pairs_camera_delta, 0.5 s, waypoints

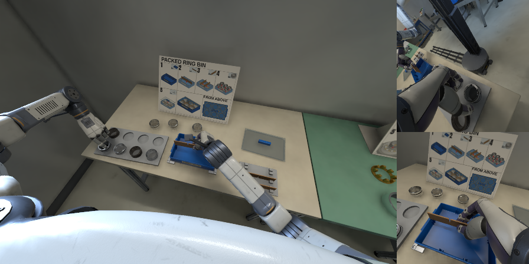R -14 61 686, -46 41 79, 28 -77 57, 0, tips 15 38 124, 24 52 125, 6 52 125, -10 42 58, -22 41 53. L -460 42 712, -5 54 84, -71 -61 35, 44, tips 15 -7 124, 15 -87 125, 6 -44 74, -10 -40 66, -21 -39 60. Base. Head 9 54. Camera 672, 0 -58 -81

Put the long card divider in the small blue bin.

R: position x=+2 y=+3 z=+7 rotation rx=+3.1 ry=+0.7 rz=-0.5 thumb thumb_x=+0 thumb_y=+6 thumb_z=-2 index index_x=-1 index_y=-4 index_z=-1 middle middle_x=+0 middle_y=-3 middle_z=-1 ring ring_x=+0 ring_y=+0 ring_z=+0 little little_x=+1 little_y=+0 little_z=+0 | L: position x=+0 y=+0 z=+0 grip=+1 thumb thumb_x=+0 thumb_y=+0 thumb_z=+0 index index_x=+0 index_y=+0 index_z=+0 middle middle_x=+0 middle_y=+0 middle_z=-1 ring ring_x=+0 ring_y=+0 ring_z=+0 little little_x=+1 little_y=+0 little_z=+0 | base forward=+0 left=+0 turn_left=+0.0 | head pan=-0.1 tilt=+0.0
